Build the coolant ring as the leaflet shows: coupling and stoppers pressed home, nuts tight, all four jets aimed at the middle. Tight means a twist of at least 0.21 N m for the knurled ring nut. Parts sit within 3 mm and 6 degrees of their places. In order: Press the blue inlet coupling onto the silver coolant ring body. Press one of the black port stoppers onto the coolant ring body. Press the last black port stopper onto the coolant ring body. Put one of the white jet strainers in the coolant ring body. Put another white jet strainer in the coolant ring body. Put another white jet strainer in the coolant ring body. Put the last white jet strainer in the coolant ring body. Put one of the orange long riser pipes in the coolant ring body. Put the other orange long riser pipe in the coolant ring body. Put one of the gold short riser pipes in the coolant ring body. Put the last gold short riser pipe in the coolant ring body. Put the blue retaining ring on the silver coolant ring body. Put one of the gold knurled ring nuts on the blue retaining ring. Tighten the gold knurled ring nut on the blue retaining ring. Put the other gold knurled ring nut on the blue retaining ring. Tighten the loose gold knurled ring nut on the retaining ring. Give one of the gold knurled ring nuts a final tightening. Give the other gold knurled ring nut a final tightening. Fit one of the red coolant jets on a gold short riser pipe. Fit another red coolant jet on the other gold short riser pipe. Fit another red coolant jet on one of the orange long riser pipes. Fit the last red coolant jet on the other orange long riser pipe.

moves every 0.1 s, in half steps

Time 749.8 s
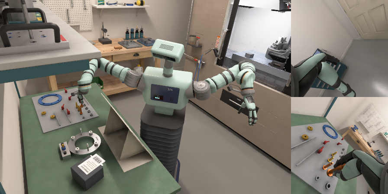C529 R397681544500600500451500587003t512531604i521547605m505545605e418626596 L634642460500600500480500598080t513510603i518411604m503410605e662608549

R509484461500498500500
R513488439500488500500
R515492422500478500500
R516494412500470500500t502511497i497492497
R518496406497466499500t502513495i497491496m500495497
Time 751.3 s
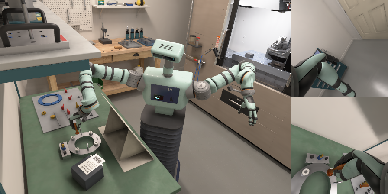C529 R411680469500600501402500518003t513531604i520548606m505545605e416617537 L634642460500600500480500598080t513510603i518411604m503410605e662608549

R515514426497468499500
R510528442498472501500
R504540466497482499500
R502544487497490499500
R501538497
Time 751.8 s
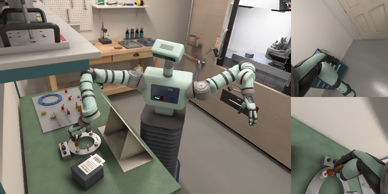C529 R413690458500600501400500501003t513531604i520547605m505545605e419622528 L634642460500600500480500598080t513510603i518411604m503410605e662608550

R500528500t501512496i498490496m500496498
R499514503t500509497i498491497m500497499
hold
Rt501510497
hold
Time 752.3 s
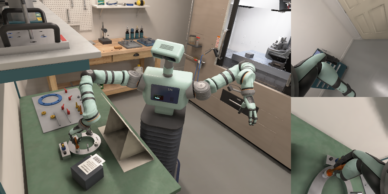C529 R413693458500600500400500500003t512530604i520547606m505545605e418624527 L634642460500600500480500598080t513510603i518411604m503410605e662608550

hold
hold
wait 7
R501498502501500502500
R501500502504500507500
R501500502504500512500
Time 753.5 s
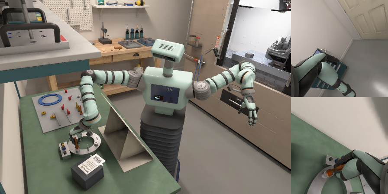C529 R412693458497600502400497500003t512530604i520547606m505545605e419624526 L634642460500600500480500598080t513510603i518411604m503410605e662608550

R504500503506500511500
R501502502504500507500
R501504502502500504500
R502506504
R499506503
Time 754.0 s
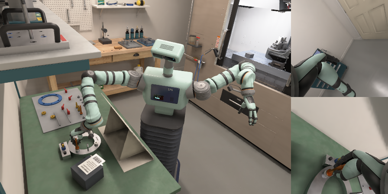C529 R413695458492600504400492500003t512530604i520547606m505545605e420625523 L634642460500600500480500598080t513510603i518411604m503410605e662608550

R499504503
R501504502
R501504502
Rt503510496
R499500503t503512496i497491496
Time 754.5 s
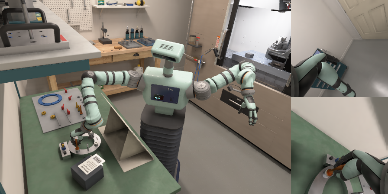C529 R413696458492600504400492500003t512531604i520547606m505545605e420625523 L634642460500600500480500598080t513510603i518411604m503410605e662608550

Rt503513495i497490496m500495498
Rt503515494i497489495m500495497
hold
Rt503515495
Ri498489496
hold
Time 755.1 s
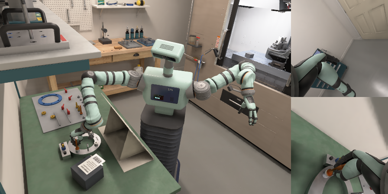C529 R413696458492600504400492500003t513531604i520547606m506545605e420625523 L634642460500600500480500598080t513510603i518411604m503410605e662608549

hold
hold
Rt501507498i498494498m500497499
Rt500499500i499500500m500499500
Ri500501500m500501500
Rt500499500i500502500m500502500
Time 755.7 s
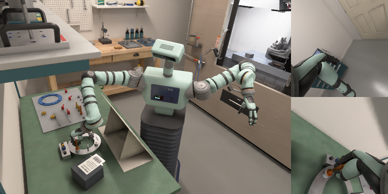C529 R413696458492600504400492500006t513529605i521549606m506546605e420625523 L634642460500600500480500598080t513510603i518411604m503410605e662608549

Rt500498500i500502500m500503500
Rt500498500i500502500m500504500
Rt500491500i500509499m500512500
Rt500489500i499511499m500513500
Rt500492500i499509499
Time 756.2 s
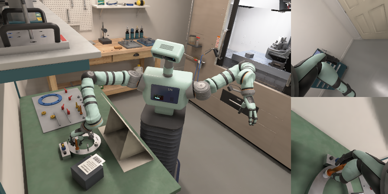C529 R413697458492600504400492500025t513520605i520558605m506558605e420625523 L634642460500600500480500598080t513510603i518411604m503410605e662608550

hold
Ri500501500m500501500
hold
R499488503
R499472503
R501454502
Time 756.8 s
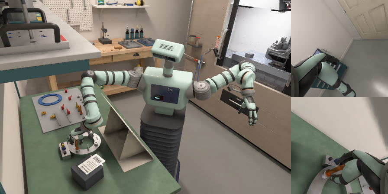C529 R412694458492600504400492500030t513518605i520561605m506561605e420624523 L634642460500600500480500598080t513510603i518411604m503410605e662608550

R501438502
R500438509
R496450518
R490464537500502500500
R484478563499508498500
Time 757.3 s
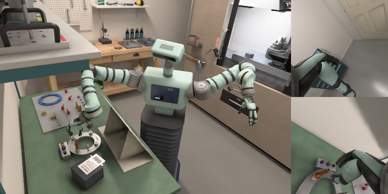C529 R412681462492600504400492501030t513518605i520561605m506561605e419617530 L634642460500600500480500598080t513510603i518411604m503410605e662608549

R479488584499512498500
R477494596499514498500
R476498604499516498500
R476498604499518498500
R476498604501518497500
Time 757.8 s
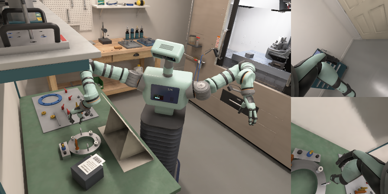C529 R406679488494600502401494514030t513518605i520561605m506561605e413617553 L634642460500600500480500598080t513510603i518411604m503410605e662608549

R476498604501518497500
R476498604499516498500
R474498604499516498500
R474498604499518498500
R476500604501518497500
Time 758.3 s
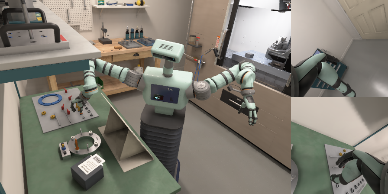C529 R399679516497600501404497529030t513518605i520561605m506561605e413623581 L634642460500600500480500598080t513510603i518411604m503410605e662608549

R476500604501518497500e531512592
R476498604499518498500e543498593
R477496601499516498500e550488585
R478498595500516500500e554478571
R480506586500514500500e550474555
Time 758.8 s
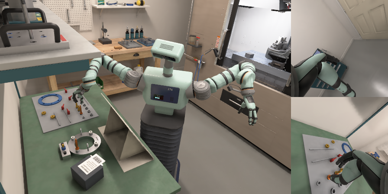C529 R393680543499600500410499544030t513518605i520561605m506561605e425623606 L634642460500600500480500598080t513510603i518411604m503410605e662608549

R483520570499512498500e540476537
R490532549499510498500e524478515
R494542526e505484497
R497540511e495488487
R499532503501502502500e491488482
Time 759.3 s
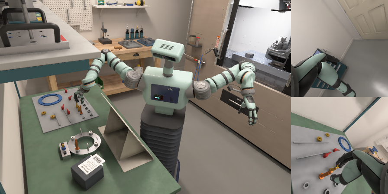C529 R390689555500600500413500550030t513518605i520561605m506561605e430617609 L634642460500600500480500598080t513510603i518411604m503410605e662608549

R501522502e492490484
R501508502500500500500
hold
hold
hold
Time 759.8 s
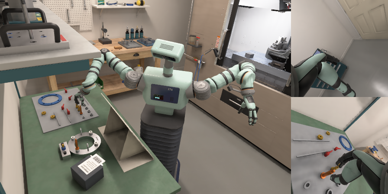C529 R390692555500600500414500550030t513518605i520561605m506561605e429616607 L634642460500600500480500598080t513510603i518411604m503410605e662608549

hold
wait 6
R501516502t500504500i500496500m500496500e494496489
R501534502t500505499i500499500m500498500e488492477
R501540502t500502500i500499500e483490473
R500538500t500503500i500499500m500499500e483492473
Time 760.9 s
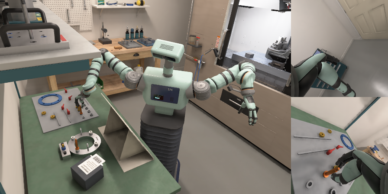C529 R390699555500600500414500550024t513522604i520559605m506558605e427615603 L634642460500600500480500598080t513510603i518411604m503410605e662608549

R501530502t501508499i499496500m499496499
R501520502t501500500i500500501m500499500
R501510502t500505498i500497499m500496499
Rt499496501i501500500m500501501
hold
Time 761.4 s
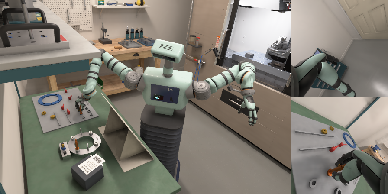C529 R390704555500600500414500550019t513525604i520556605m505556605e424615600 L634642460500600500480500598080t513510603i518411604m503410605e662608549

hold
Rt500502500i500498500m500497500
Rt500506500i500495500m500494500
hold
Rt500505500i500495500m500494500
Rt500505500i500495500m500494500
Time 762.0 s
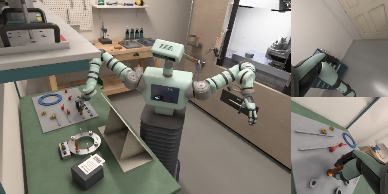C529 R390704555500600500414500550011t513528605i520552605m505551606e424615600 L634642460500600500480500598080t513510603i518411604m503410605e662608549

Rt500505500i500495500m500494500
Ri500495500m500494500
Rt500502499i499498500m500498499
Rt501509497i499497499m500496498
Rt502515494i498495497m499494496
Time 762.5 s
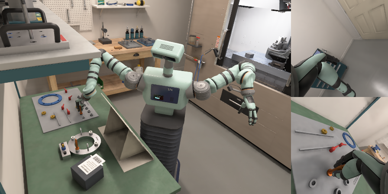C529 R390704555500600500414500550006t513529605i520548606m505546606e424615600 L634642460500600500480500598080t513510603i518411604m503410605e662608549

Rt502519493i498492497m499492496
Ri498492497
Rt501514495m500494497
Rt500510497i498492497m500495498
hold
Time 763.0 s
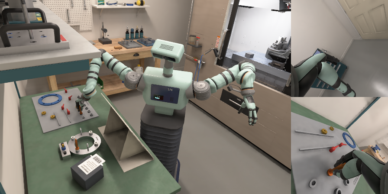C529 R390704555500600500414500550003t513532604i520549606m505545605e424615600 L634642460500600500480500598080t513510603i518411604m503410605e662608549

Rt500508497i499494498m500496498
Rt500503499i500498500m500499500
Rt500501500i500501500m500501500
Rt500499500i500502500m500502500
Ri500502500m500502500
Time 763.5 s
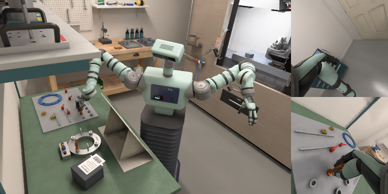C529 R390704555500600500414500550006t513530605i521550606m505546606e424615600 L634642460500600500480500598080t513510603i518411604m503410605e662608549

Rt500498500i500503500m500503500
Rt500495500i500505500m500508500
Rt500492499i499507499m500510499
Rt500494500i499504500m500507500
Rt500496500i500502500
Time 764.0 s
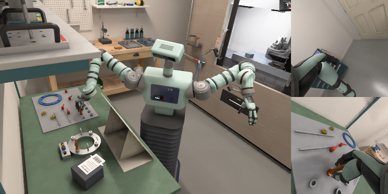C529 R390704555500600500414500550020t513524604i520557605m505556605e424615600 L634642460500600500480500598080t513510603i518411604m503410605e662608549

hold
R500496500
R499496498
Ri500499500
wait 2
Rt500506500i500493500m500494500
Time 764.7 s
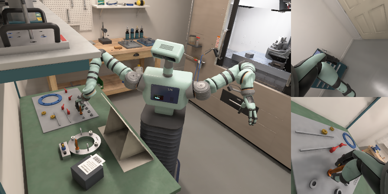C529 R390704554500600500414500550022t513522605i520556606m505557606e424615600 L634642460500600500480500598080t513510603i518411604m503410605e662608549

hold
Ri500493500m500494500
Rt500505500i500493500m500494500
Rt500505500i500493500m500494500
Rt500505500i499493499m500494499
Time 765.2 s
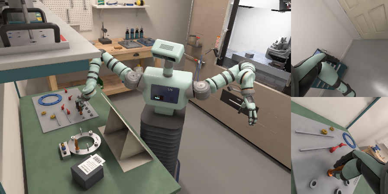C529 R390704554500600500414500550007t513529605i521547606m505549606e424615600 L634642460500600500480500598080t513510603i518411604m503410605e662608549

Rt500504498i499496498m500498498
Rt501510496i498495497m500496497
Rt502515494i498495497m500494496
Rt501512496i499496498m500495497
hold
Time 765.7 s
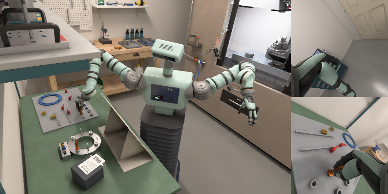C529 R390704554500600500414500550004t513531604i520545605m505548605e424615600 L634642460500600500480500598080t513510603i518411604m503410605e662608549

Rm500494497
Rt501510497
hold
hold
Rt500505498i499498499m500497499
